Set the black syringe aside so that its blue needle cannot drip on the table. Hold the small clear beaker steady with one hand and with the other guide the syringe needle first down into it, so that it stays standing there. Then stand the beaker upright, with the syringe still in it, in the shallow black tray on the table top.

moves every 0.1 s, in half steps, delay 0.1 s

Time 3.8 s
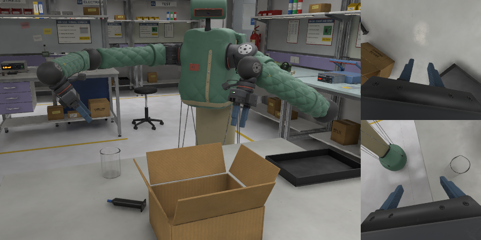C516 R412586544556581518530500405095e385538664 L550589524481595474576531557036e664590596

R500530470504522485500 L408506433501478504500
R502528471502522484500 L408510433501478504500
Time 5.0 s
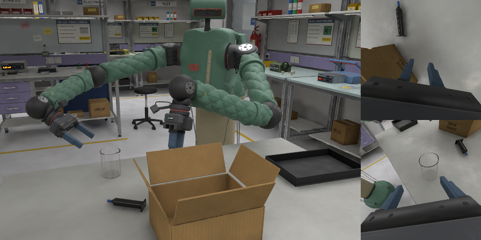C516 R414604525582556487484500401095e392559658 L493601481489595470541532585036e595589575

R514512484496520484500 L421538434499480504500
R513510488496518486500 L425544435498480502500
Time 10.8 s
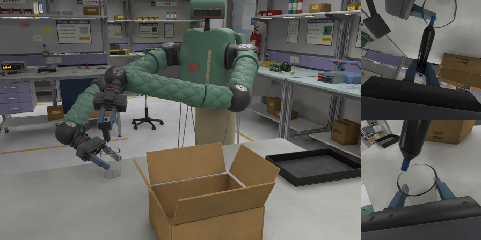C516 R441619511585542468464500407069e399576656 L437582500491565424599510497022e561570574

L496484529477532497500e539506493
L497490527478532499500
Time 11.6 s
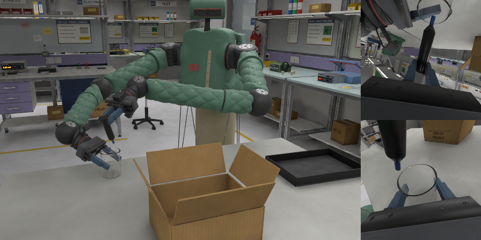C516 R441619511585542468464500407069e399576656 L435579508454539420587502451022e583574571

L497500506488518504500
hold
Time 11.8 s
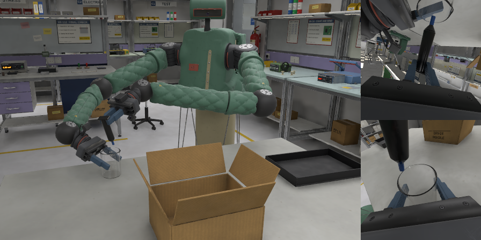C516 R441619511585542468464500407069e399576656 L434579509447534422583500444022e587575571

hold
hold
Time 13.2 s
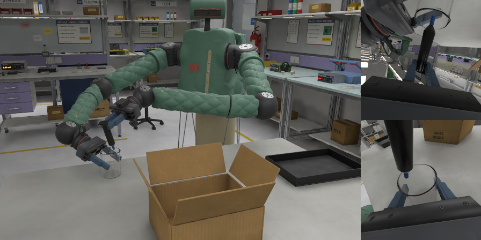C516 R441619511585542468464500407069e399576656 L435585510445532423581500442022e590579572

L505562505e490538513
L505554505e489534511
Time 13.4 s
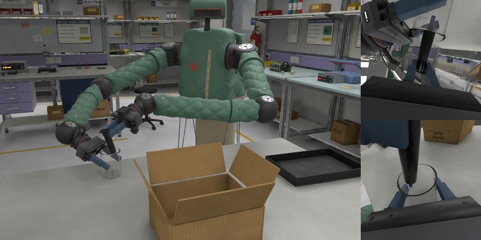C516 R441619511585542468464500407069e399576656 L435593510444532423581500441022e590583573

L503538504e487526510
L503530504e487522508
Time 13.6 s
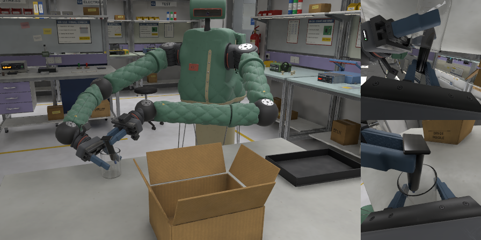C516 R441619511585542468464500407069e399576656 L435599510444532423581500441022e591586574

L503520504e487518508
L503516504e487514506
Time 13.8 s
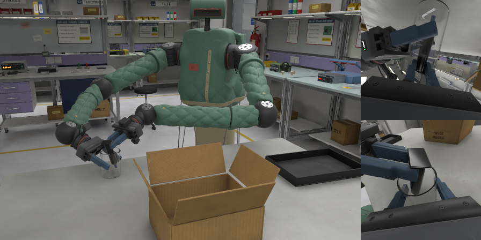C516 R441619511585542468464500407069e399576656 L435603511444532423581500441022e591588575

L502508502e486508504
L500504502
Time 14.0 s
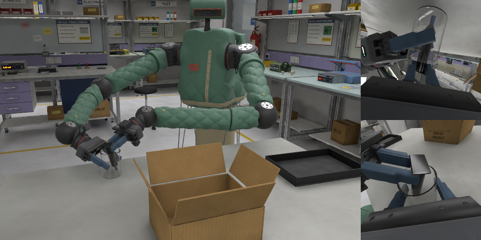C516 R441619511585542468464500407069e399576656 L436605511444532423581500441022e591590575

hold
hold
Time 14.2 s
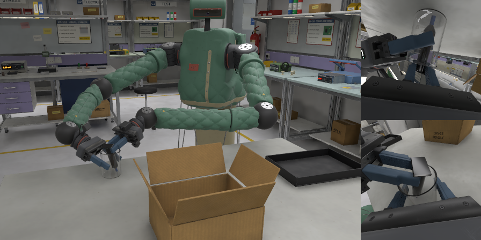C516 R441619511585542468464500407069e399576656 L436606511444532423581500441022e591590576

hold
L502496502500500500510
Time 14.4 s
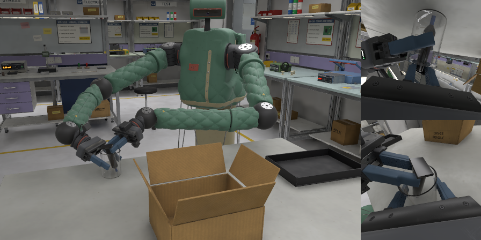C516 R441619511585542468464500407069e399576656 L436606511444532423581500441022e591590576

L502496502500500500508
hold
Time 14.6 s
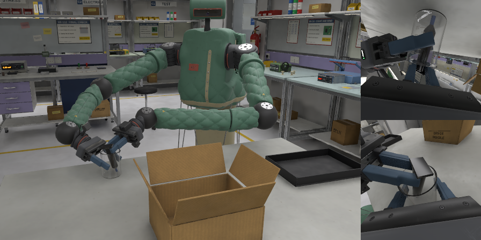C516 R441619511585542468464500407069e399576656 L436606511444532423581500441022e591590576

hold
L506492511
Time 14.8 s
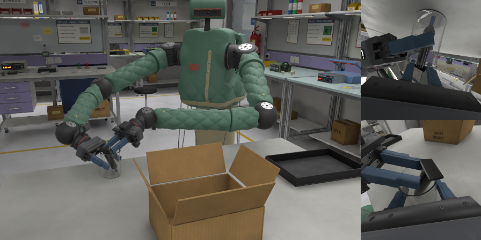C516 R441619511585542468464500407069e399576656 L436606511444532423581500441030e591590576

L515486524
L531472538
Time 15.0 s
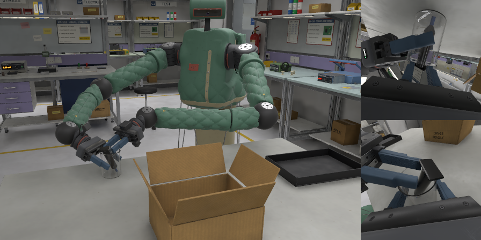C516 R441619511585542468464500407069e399576656 L436605512444532423581500441030e592590576

L545452551e536488495
L551430550500500500530e539472491
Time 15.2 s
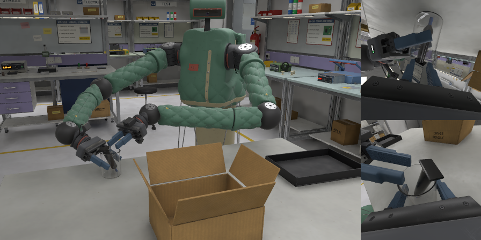C516 R441619511585542468464500407069e399576656 L440602516444532423581500441030e595590576

L551410536504500497500e537458487
L546402514511500492500e526438480
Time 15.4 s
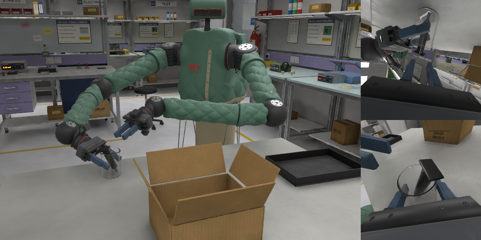C516 R441619511585543468464500407069e399576656 L446594521444533424581500441032e601587575

L542400494520500485500e513418476
L539400477528500480500e501406476
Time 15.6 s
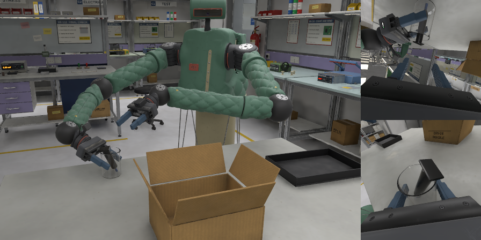C516 R441619511585543468464500407069e399576656 L450584522446538425581500441060e605581573

L536402467531500478500e491408479
L533404463531500478500e482414482
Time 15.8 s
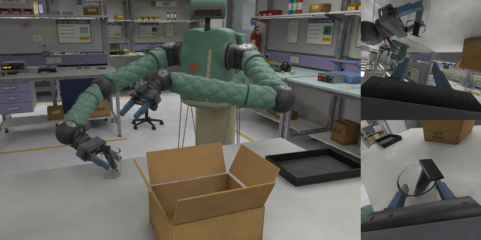C516 R441619511585543468464500407069e399576656 L454574519449550430581500441060e606570570

L531408462531500478500e472418486
L526422466526500480500
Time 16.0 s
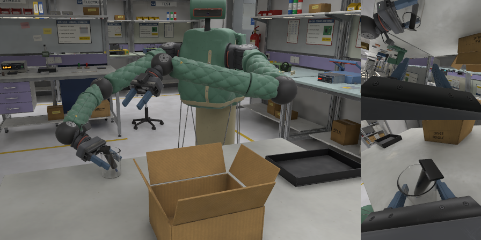C516 R441619511585543468464500407069e399576656 L458565514454562436581500441060e606561568

L519440475520500485500
L512460486513500490500
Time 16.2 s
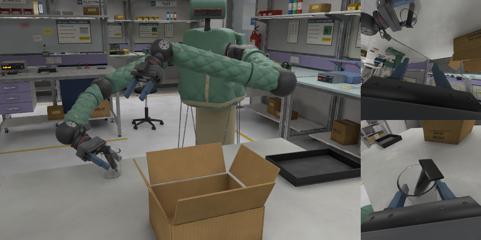C516 R441619511585543468464500407069e399576656 L461557510458570442581500441060e604552567

L505480495
hold
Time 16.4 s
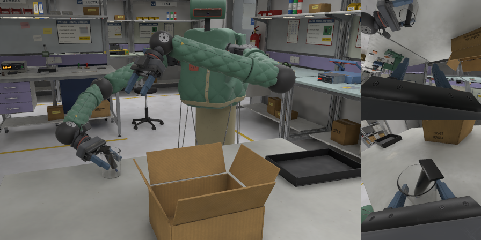C516 R441619511585543468464500407069e399576656 L462554509460573445581500441060e602549567

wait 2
R501496504
hold
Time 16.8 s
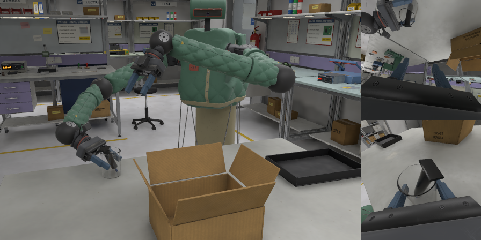C516 R441619511585543468464500407069e399576656 L462554509460573445581500441060e602548567

L498498502
hold
hold
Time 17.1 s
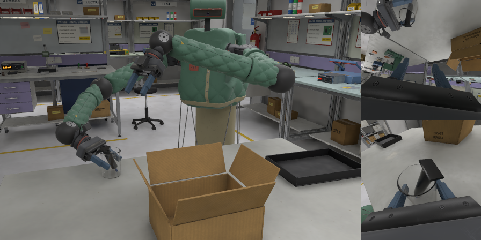C516 R441619511585543468464500407069e399576656 L461554509460573445581500441060e602549567

hold
R503482504
R506466503
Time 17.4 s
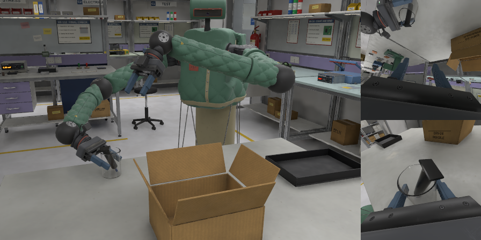C516 R441619511585543468464500407069e399576656 L461554509460573445581500441060e602549567

R519450504
R537444505
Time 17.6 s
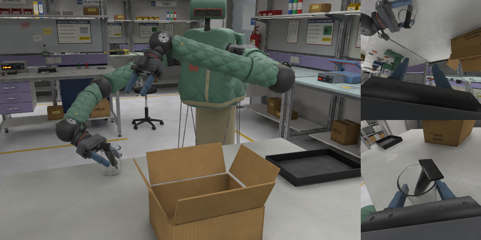C516 R442615511584543468464500407069e398574656 L461554509460573445581500441060e602549567

R564446508
R588452509
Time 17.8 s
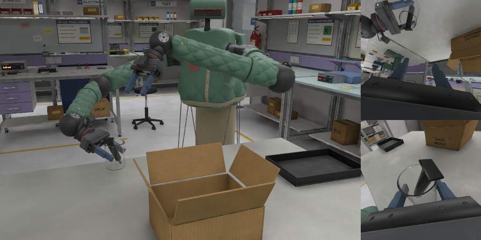C516 R447610512584543468464500407069e397572657 L461554509460573445581500442060e602549567

R604466510e521494479
R608476510e527498476
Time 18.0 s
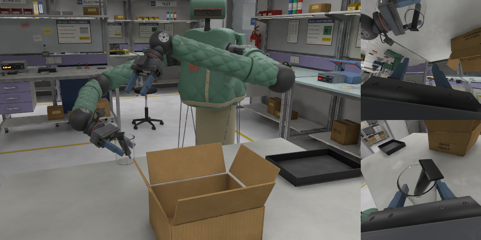C516 R457606512584543468464500407069e396571657 L462554509460573445581500442060e602549567

R608482510e533504471
R608486510e536506469
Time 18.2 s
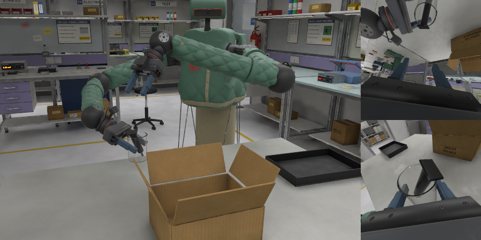C516 R468604513584543468464500407069e396569656 L462554509460573445581500441060e602549567

R610488510e538508471
R608490510e542506466
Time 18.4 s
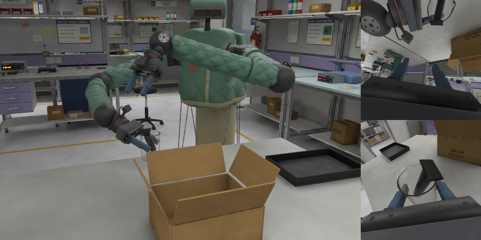C516 R480603514584543468464500407069e398569655 L461554509460573445581500441060e602549567

R610490510e544506468
R608490510e546502466 L499496504
